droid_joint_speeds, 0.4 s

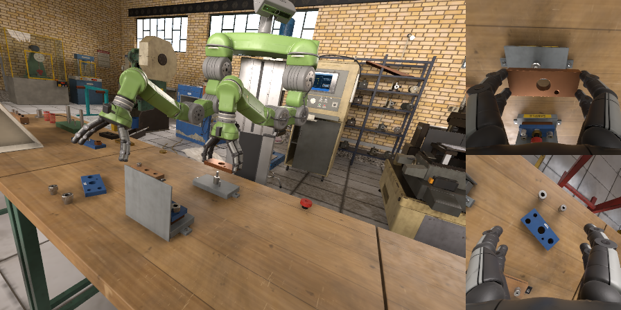R joints 17 0 62 57 145 110 -162, 625 -365 130, 45 -13 -88, 26 -93 27, 126, tips 18 -74 147, 18 74 147, -18 74 147, -18 -74 147. L joints -29 -13 87 40 61 -149 -16, 459 -7 113, 0 0 -100, 26 97 1, 114, tips 18 65 148, 18 -64 147, -18 -64 147, -18 65 147. Torso joints 727. Base. Camera 1145 196 375, -93 -22 -30, -27 95 13

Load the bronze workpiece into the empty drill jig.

[0.00, 0.00, 0.00, 0.00, 0.00, 0.00, 0.00, 0.00, 0.000, 0.000, 0.000, 0.000, 0.000, 0.000, 0.000, 0.000, 0.000, 0.000, 0.000, 0.000, -0.08, -0.03, -0.07, 0.06, -0.08, 0.10, 0.00, 0.22, 0.000, 0.000, 0.000, 0.000, 0.000, 0.000, 0.000, 0.000, 0.000, 0.000, 0.000, 0.000, -0.002, 0.000, 0.000, 0.000]
